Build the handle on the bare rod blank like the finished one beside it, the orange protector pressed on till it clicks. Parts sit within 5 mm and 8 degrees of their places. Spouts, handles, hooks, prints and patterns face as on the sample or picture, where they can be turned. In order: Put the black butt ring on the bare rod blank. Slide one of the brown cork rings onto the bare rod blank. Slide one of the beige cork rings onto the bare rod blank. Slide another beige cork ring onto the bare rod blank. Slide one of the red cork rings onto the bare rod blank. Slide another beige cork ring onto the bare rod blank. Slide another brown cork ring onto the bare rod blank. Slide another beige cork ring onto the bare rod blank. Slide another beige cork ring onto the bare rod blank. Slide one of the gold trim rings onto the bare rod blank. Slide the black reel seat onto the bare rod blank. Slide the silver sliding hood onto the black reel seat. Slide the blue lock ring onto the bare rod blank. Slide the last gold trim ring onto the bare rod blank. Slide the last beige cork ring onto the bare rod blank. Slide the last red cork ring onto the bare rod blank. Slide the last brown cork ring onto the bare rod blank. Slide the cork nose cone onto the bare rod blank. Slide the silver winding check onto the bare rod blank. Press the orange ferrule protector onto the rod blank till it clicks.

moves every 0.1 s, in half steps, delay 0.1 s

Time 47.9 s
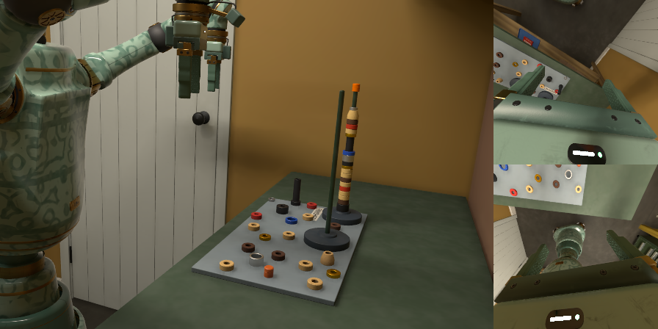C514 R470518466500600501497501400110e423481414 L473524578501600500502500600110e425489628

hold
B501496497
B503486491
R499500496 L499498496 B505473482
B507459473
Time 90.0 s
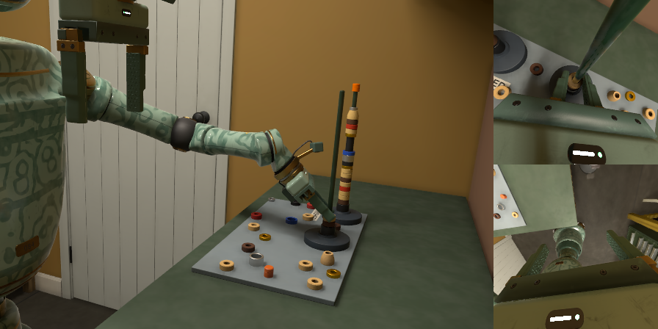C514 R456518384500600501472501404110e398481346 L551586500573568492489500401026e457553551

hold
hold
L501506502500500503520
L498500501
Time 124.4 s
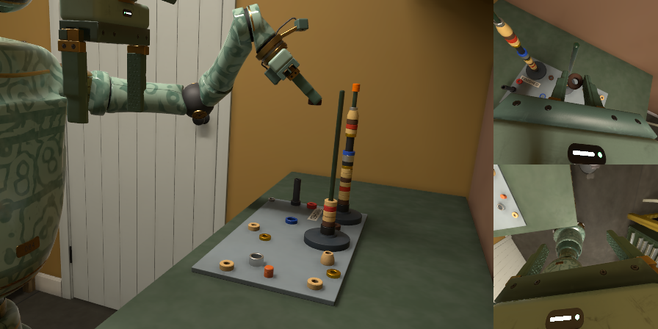C514 R456518385500600500472501404110e398481346 L537518499573568493490500400028e465529547

L521446509
L512470505
hold
hold
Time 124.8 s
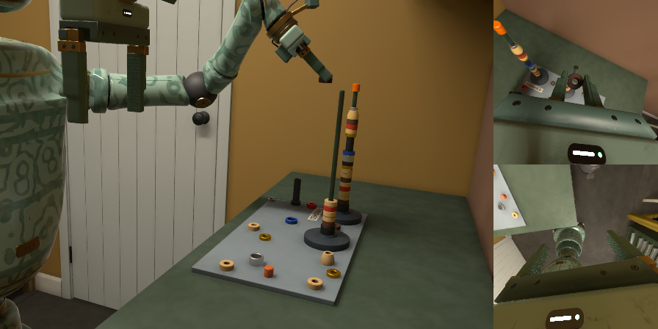C514 R456518384500600501472501404110e398481346 L541508501573568493490500400028e467522543

hold
hold
L517500499
L536502496500502503500
L543504495
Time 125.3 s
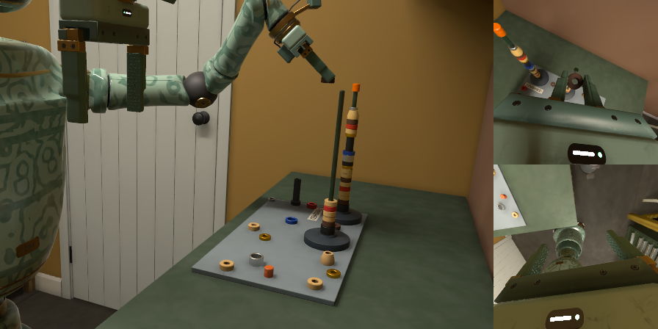C514 R456518385500600501472501404110e398481346 L544508500573568493490500401028e467522542

L540508495500500500500
L524510498
L510512499
L501514502
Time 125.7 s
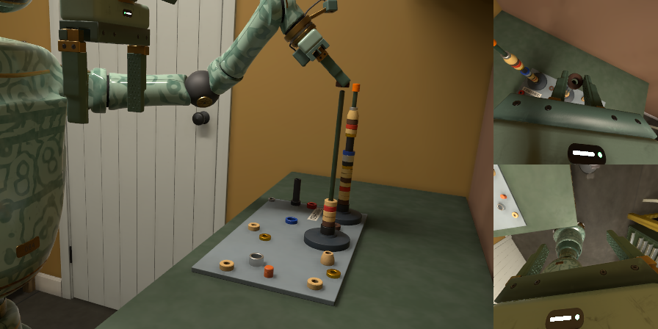C514 R456518384500600501472501404110e398481346 L551510500573568493490500401028e469521537

L500514500
hold
L498502501
hold
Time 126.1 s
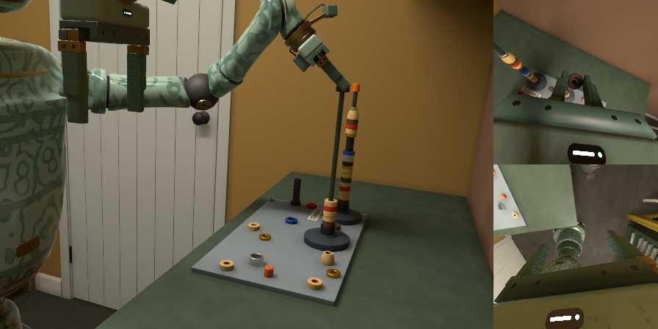C514 R456518384500600501472501404110e398481346 L551512500573568493490500401028e469522537

hold
L500512500
L500526500
L500548500
L500568500
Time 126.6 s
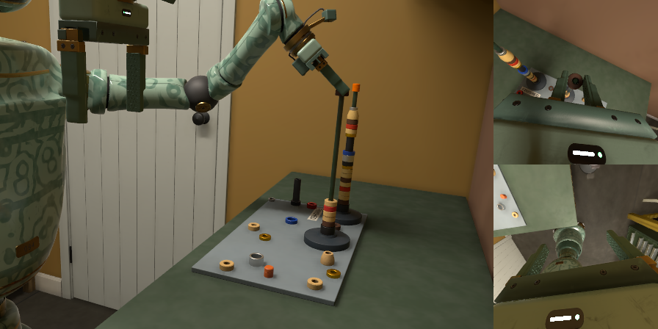C514 R456518384500600501472501404110e398481346 L551517500573568493490500401028e468526539

L500590500
L500604500e486564520
L500612500
L500614500
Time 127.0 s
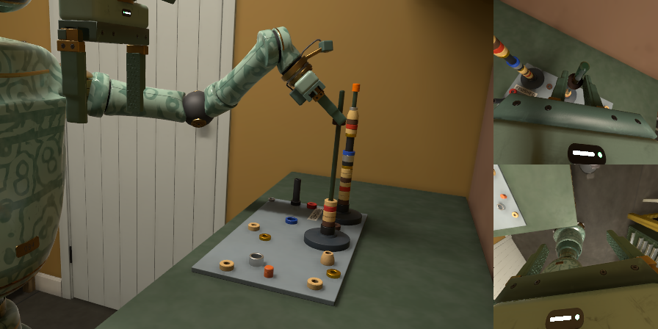C514 R456518384500600501472501404110e398481346 L551536500573568493490500401028e465538544

L500614500
L500614500
L500612500
L500610500
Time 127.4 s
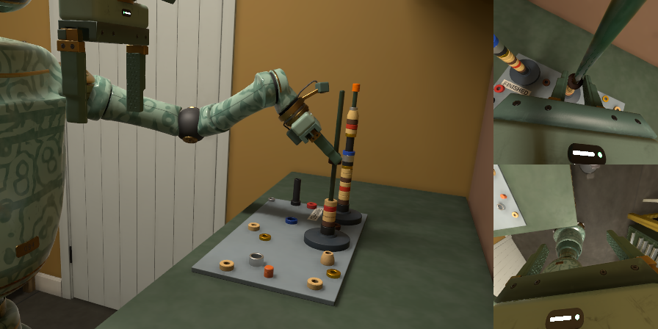C514 R456518384500600501472501404110e398481346 L551555499573568493490501401028e462546547

L500596500
L500578500500500503500
L500554500
L502538499501500504500
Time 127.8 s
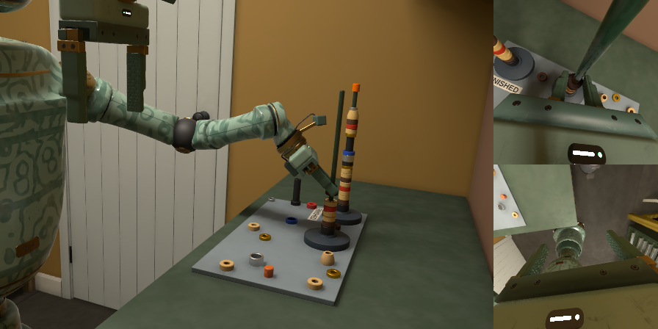C514 R456518385500600501472501404110e398481346 L551572500573568493490500401028e458553548

L503520500
hold
hold
hold
L500506500500500503518
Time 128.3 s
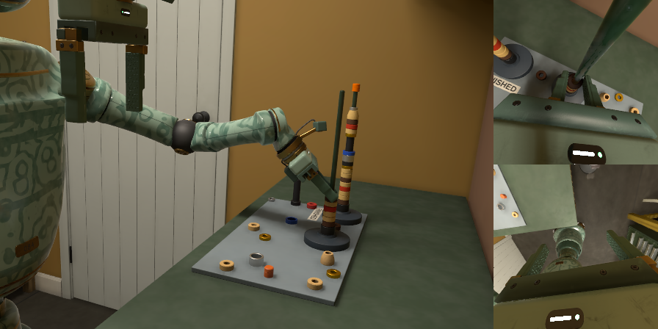C514 R456518384500600501472501404110e398481346 L551574499572569493490501401028e458554548

L500502500
L500496500
L493492501
L475494505
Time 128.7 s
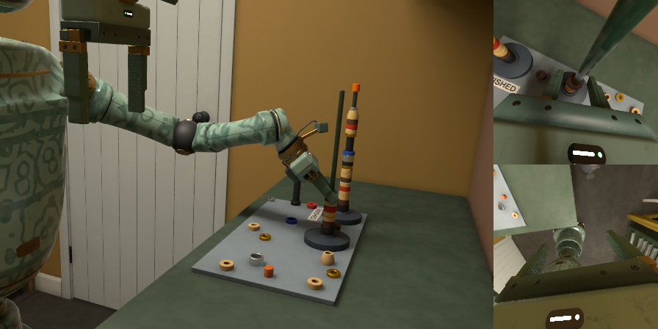C514 R457518385500600501472501404110e398481346 L551575499571570493490500401046e458554548

L455498509
L433506517
L417514523500500497500
L408524528
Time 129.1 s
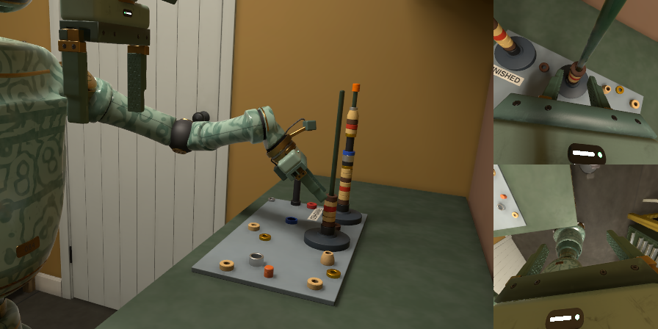C514 R457518384500600501472501404110e398481346 L541575502572569493490501401046e451555558

L407532529
L408536531
L411538531500502500500
L414540531
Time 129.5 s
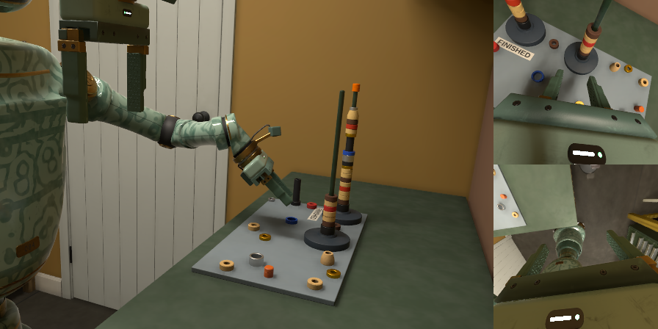C514 R456518385500600501472501404110e398481346 L524580507573568493490501401046e443554568

L420540529500500500500
L437534522
L459528514500500500500
L480516507
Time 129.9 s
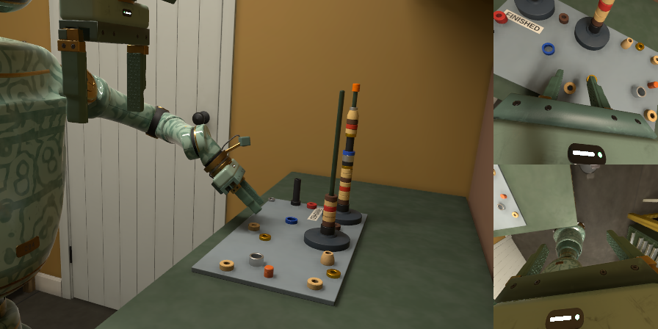C514 R456518385500600501472501404110e398481346 L508588512573568493489501401046e432549579

hold
hold
L500500500
hold
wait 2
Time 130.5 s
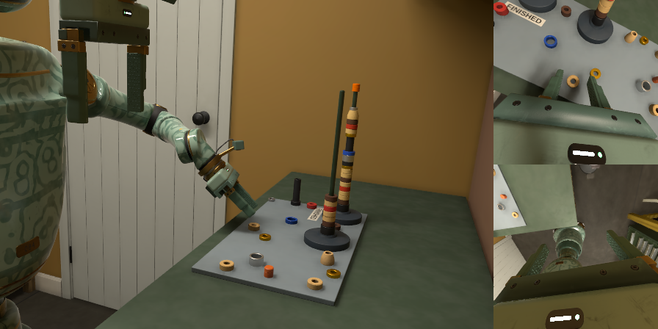C514 R456518385500600501472501404110e398481346 L506590513573568493489501401046e430549580

L506512500
L512524498
L510534499
L506536500
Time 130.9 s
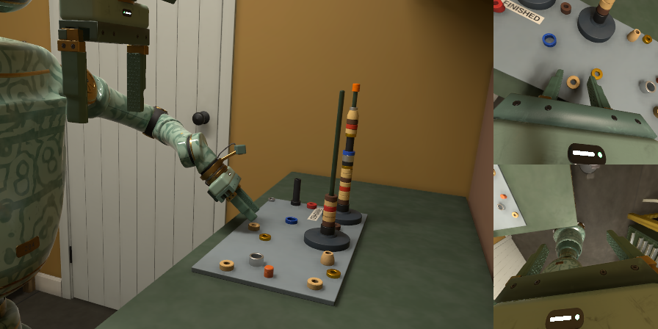C514 R456518385500600501472501404110e398481346 L508594513573568493489501401046e431550579

L503532500
L500522500
L498510501
hold
